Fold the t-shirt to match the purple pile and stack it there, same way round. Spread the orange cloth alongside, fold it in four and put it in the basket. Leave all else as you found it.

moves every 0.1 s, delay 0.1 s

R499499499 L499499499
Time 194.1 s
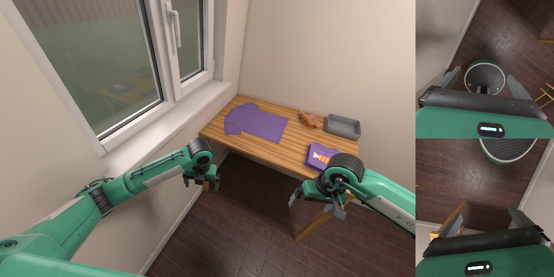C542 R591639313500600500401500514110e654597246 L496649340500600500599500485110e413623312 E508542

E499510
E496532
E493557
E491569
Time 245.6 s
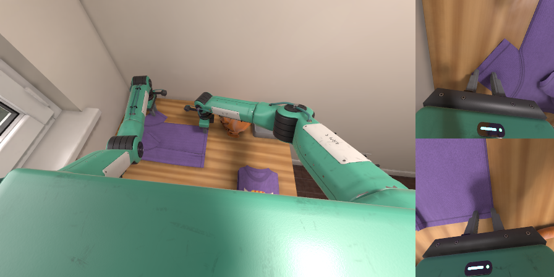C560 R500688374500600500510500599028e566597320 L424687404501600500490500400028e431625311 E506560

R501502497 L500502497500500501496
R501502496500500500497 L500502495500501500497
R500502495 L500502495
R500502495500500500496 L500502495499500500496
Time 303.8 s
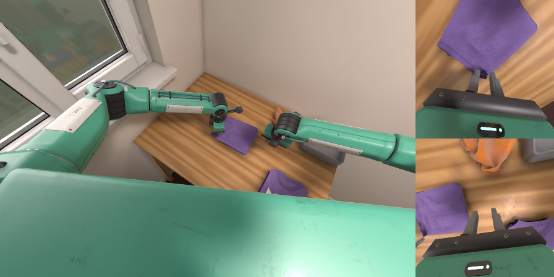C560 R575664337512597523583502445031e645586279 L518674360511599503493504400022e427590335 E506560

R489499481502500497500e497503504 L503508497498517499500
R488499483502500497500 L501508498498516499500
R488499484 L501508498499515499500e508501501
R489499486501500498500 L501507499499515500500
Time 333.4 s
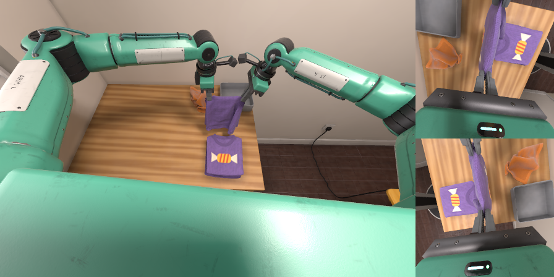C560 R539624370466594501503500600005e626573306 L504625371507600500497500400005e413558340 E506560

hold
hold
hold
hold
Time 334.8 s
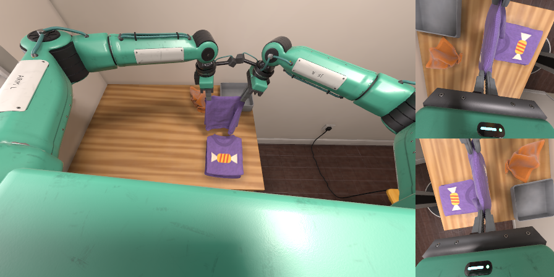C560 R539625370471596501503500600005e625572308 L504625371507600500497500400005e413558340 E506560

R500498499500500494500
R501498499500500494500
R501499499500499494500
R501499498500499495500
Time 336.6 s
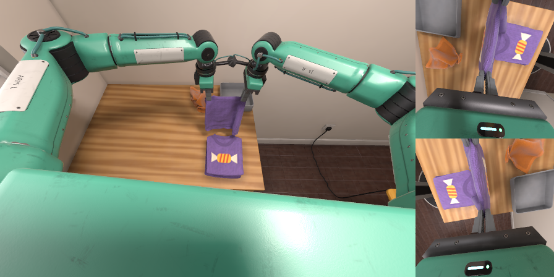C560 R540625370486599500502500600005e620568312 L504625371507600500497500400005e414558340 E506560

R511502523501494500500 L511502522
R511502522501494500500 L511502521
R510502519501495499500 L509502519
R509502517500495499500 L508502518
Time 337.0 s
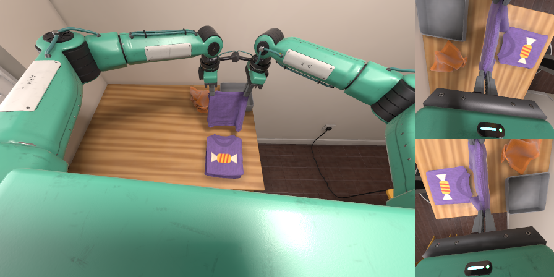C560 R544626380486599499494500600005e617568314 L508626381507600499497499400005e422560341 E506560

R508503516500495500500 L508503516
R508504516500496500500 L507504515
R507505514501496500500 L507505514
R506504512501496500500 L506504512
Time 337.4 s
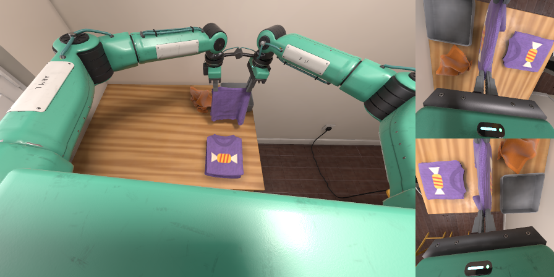C560 R548628388486599498488501599005e613568316 L512628388507600499497500400005e429562342 E506560

R505504510500497500500 L505504510
R505504508500498499500 L504504508e514501501
R504505506501498499500 L503505507
R503505505501498500500 L502504506
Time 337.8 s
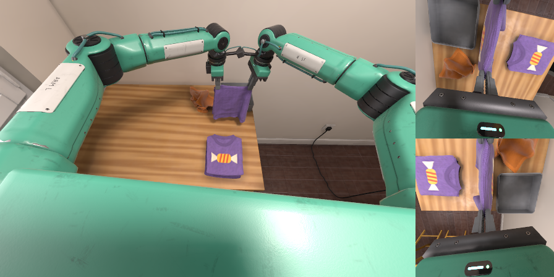C560 R550630392486599498484500599005e611569317 L514630393507600500497500400005e434562343 E506560

R502505503500498500500 L501505503
R501504502 L500505501
R500505500 L499506499
R499506498 L499506498
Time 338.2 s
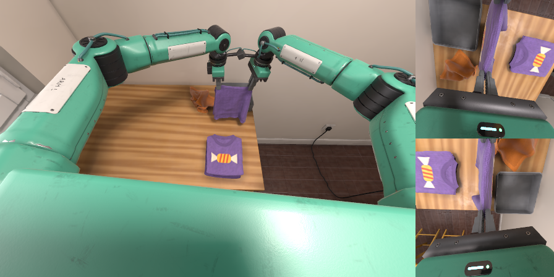C560 R551633394486599497482500598005e610570317 L515633395507600500497500400005e435564342 E506560

R499508498 L499507498
R499508498 L499508498
R499508497 L499508498
R500508496 L499508497
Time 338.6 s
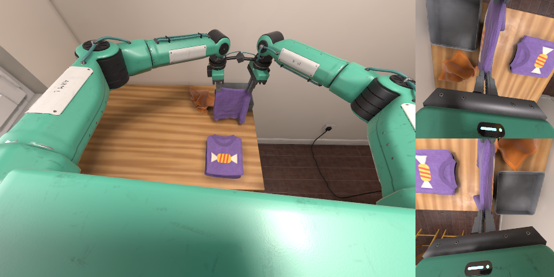C560 R551637394486599497482500598005e610572317 L515637395507600500497500400005e435566342 E506560

R499508495 L499508495
R498507495 L498508494
R497507493 L496508493
R496508492 L495507492
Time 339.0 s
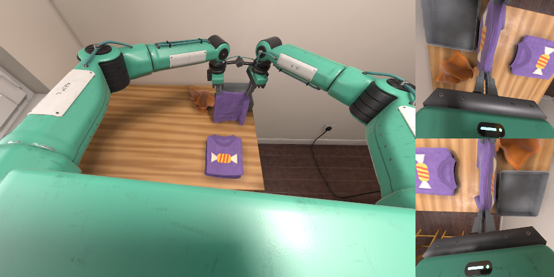C560 R550640392486599498482500598005e610574316 L515641393507600500497500400005e434568342 E506560

R495507491 L495506491
R495505491 L495506491
R494504491 L494505492
R493504492 L492504492
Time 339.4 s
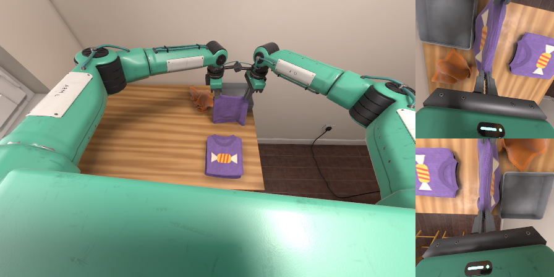C560 R549644389486599498482500598005e611576316 L513644390507600500497500400005e431570341 E506560

R491503492501500500500 L490503492501500500500e491500499
R490502492 L489502492e490498499
R489502492502501500500 L489501492501499500500
R488502492 L489502492502500500500
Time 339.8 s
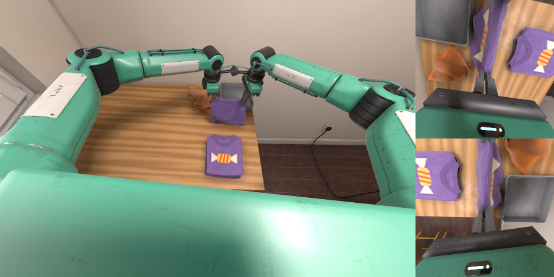C560 R545645386486599499483499598005e611577315 L509646387507600501497501400005e426569341 E506560

R490502492502501501500 L489502492502500500500
R490502492 L490502492502500500500
R492502491502501500500 L492502491
R493502491502501500500 L494502491501500500500
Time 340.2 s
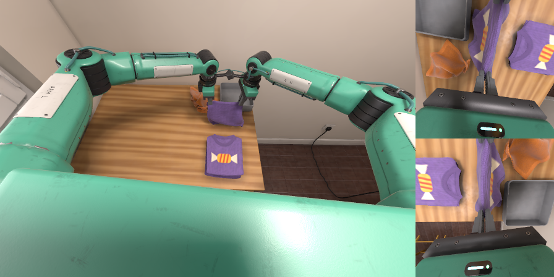C560 R540647383485599501484496599005e612578315 L505647384507600504497504400005e420569340 E506560

R496502490502501500500 L495503490502499500500
R497503490502501500500 L496503489
R497504489502502501500 L497504489502500500500
R498504489 L498504489
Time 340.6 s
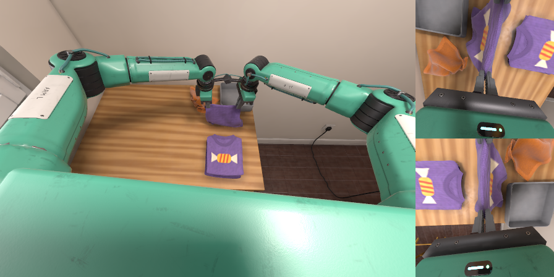C560 R539648379485599505487493599005e614579313 L503649380507600506498506400005e417570339 E506560

R498504488501502500500 L498504489502500500500
R498504487502502500500e504499498 L498504488
R499505487502503500500e505500497 L498504487502500500500
R499504489502503500500 L499504488502500500500
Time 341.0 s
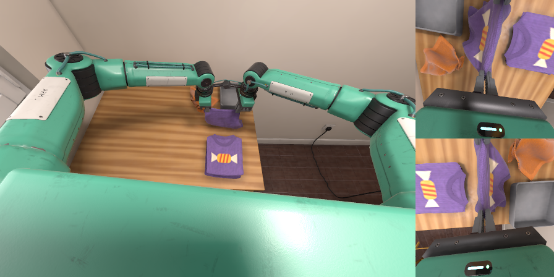C560 R538651374485599508490491599005e617579311 L502651375507599509497509400005e414571338 E506560

R499503492 L500502492
hold
hold
R500499499
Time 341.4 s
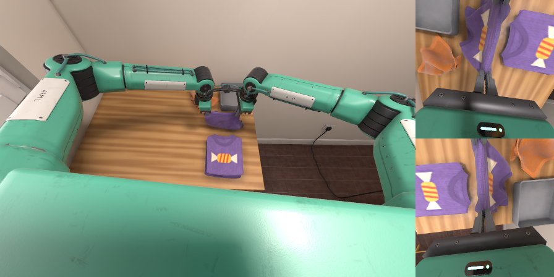C560 R538652372485599509493490599005e617580311 L502652373507599510497510401005e414571338 E506560

L499499499
R500499497 L499499498
R499499493501501500500 L498500493501499500500
R498499489502502500500 L497500489e496499499
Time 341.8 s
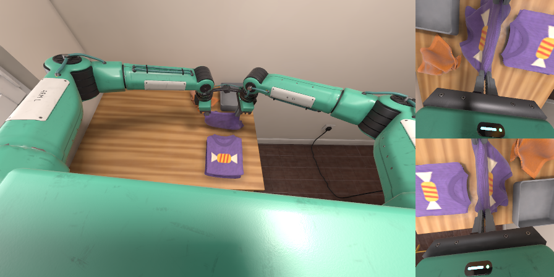C560 R538652371485598509493490599005e618580310 L502652373507599510497510401005e413571338 E506560

R498500486502502500500 L497500486502500500500e496498499
R498500485501502501500 L498500486e496499499
R498501485501502501500 L499501485501500500500
R498502486502502500500 L498501485501500500500
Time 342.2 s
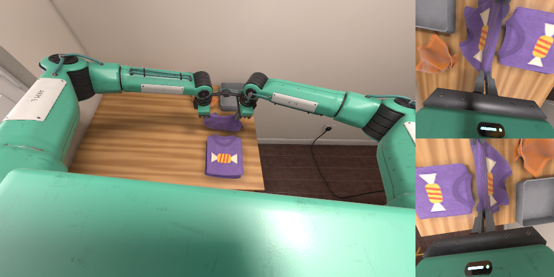C560 R537652366485598512496488599005e621581308 L501653367507599512497513401005e411571337 E506560

R499502486 L498501485502500500500
R499501485502501501500 L498502485
R498501484502501501500 L499502485501500500500
R499502484502501501500 L499502485502500500500
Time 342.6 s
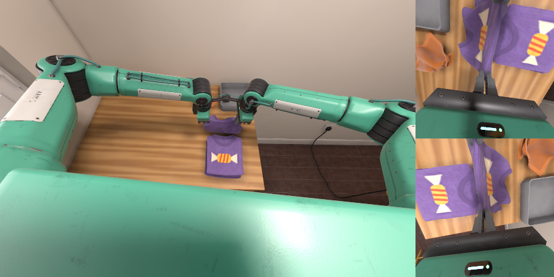C560 R536653360484598515498485599005e624582305 L500654361507599514497515401005e409572336 E506560

R500503485 L499502484
R499503484502501501500 L499503483502500500500
R499504483503501501500 L499504484503500500500
R499505483503501501500 L499505484
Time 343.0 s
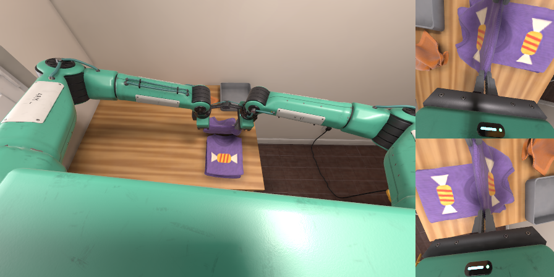C560 R536655354483597517500482598005e627584302 L500655355507598517497518402005e408574336 E506560

R499506484502501501500 L499506483502499500500
R499507484502501501500 L499507483503500500500e500504499
R499507483503501501500 L499507483503500500500
R500507483503501501500 L500507483503500500500
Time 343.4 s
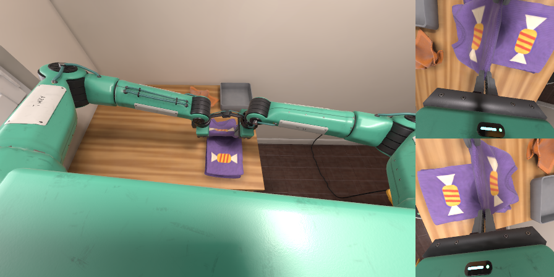C560 R536658347482596521502479598005e629587299 L499658348507597521497521402005e408576335 E506560

R500507483503500501500 L500507483503500500500
R499506484503500501500 L500507484
R499507484502500501500 L499507484502500500500
R500506485502500501500 L499506484502500500500
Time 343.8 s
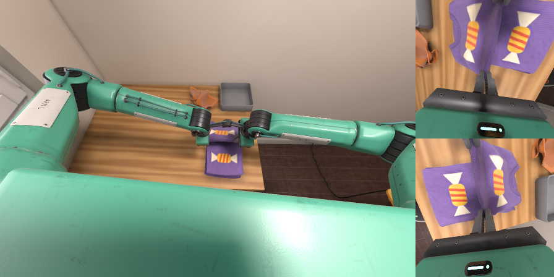C560 R535661340481595525503475597005e631590295 L499662342507597524497524403005e408580334 E506560

R500505485502500501500 L500505485502500499500
R500505484 L500505485
R500505485501500501500 L500505485502500500500
R501505486502499501500 L501505486
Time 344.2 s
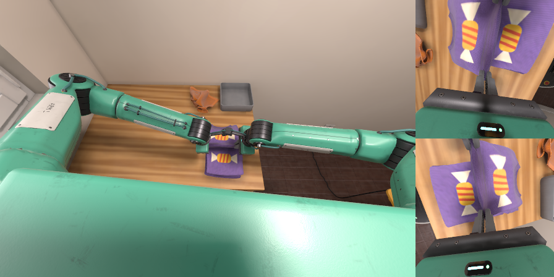C560 R536664334479594527503473596005e633593291 L499664335508596527497527404005e408583333 E506560

R501505486502499501500 L501505485501500500500e505505500
R501505485 L501504486501500500500
R501504485501500501500 L501504486502500500500
R502504487e504501494 L501504486
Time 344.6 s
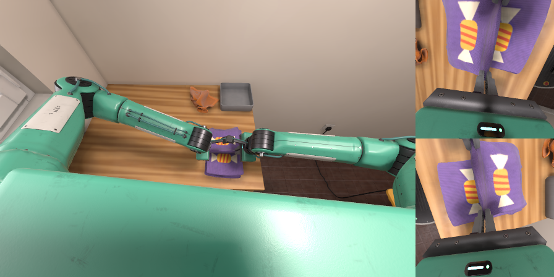C560 R536667328478593529503471596005e635595287 L500667330508596529497529404005e410586333 E506560

R502504487501500501500e504501494 L501504486
R501504487502499501500e504502493 L502504487501500500500
R502504486 L502505487
R502503487501500501500 L502504487
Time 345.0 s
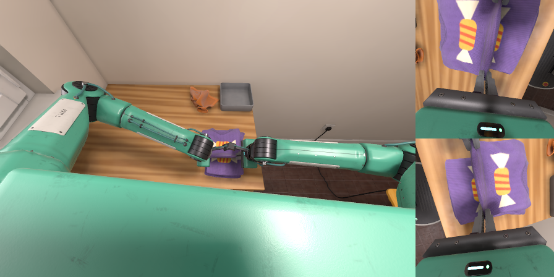C560 R537669323476592530502469595005e637596284 L501669324508595530497530405005e412589332 E506560

R502504487 L502504487501499500500
R502504488 L502503488
R501501493
R500500497
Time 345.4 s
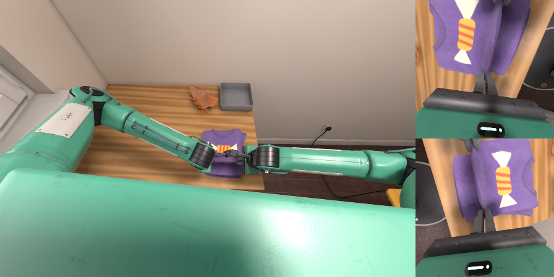C560 R538671318475592531503469595005e638597281 L502671320508595531498531405005e414592332 E506560

L499500499
hold
hold
hold
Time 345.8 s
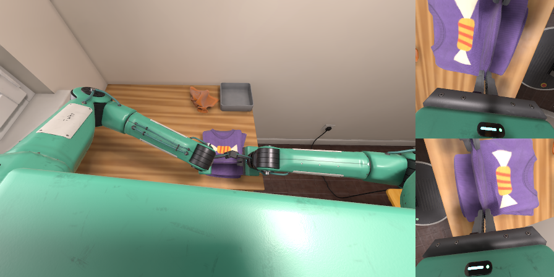C560 R538671318475592531503469595005e638597281 L502671319508595531498531405005e414592332 E506560

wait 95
R500500497 L500500497500501500500
R500502495500499501500 L500502495
R500503494 L501503494
R501503494 L501503494
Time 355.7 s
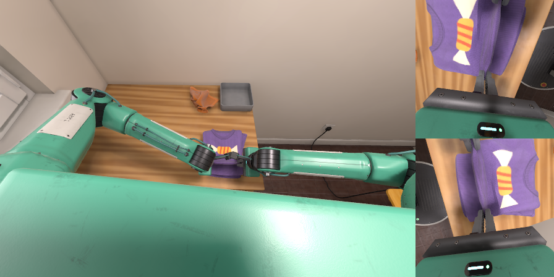C560 R538672317474592530502469595005e639597280 L502672318508595531497531405005e415593331 E506560

R501503494 L500503494
R500503494 L500503494
R500503494 L500503494
R500503494 L500503495
